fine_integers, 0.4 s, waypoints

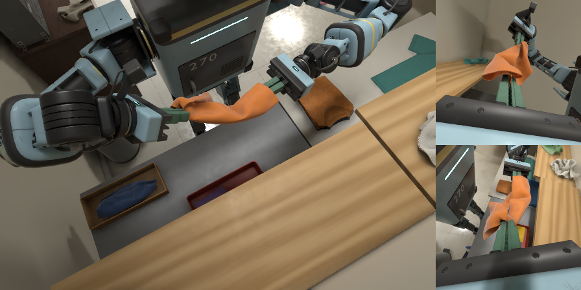R 336 -202 573, -5 71 -70, 88 36 30, 2. L 335 -9 492, 13 -98 12, -99 -13 2, 3. Base. Camera 610 -234 1045, -35 13 -93, 47 88 -6
33643,-20222,57308,-12851,-22027,-8832,245,33512,-924,49212,12216,-10409,13503,276,0,0,0

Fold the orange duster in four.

33423,-20550,54095,-12801,-20198,-9087,317,33526,-905,48911,14308,-11784,12902,334,12,-1,0
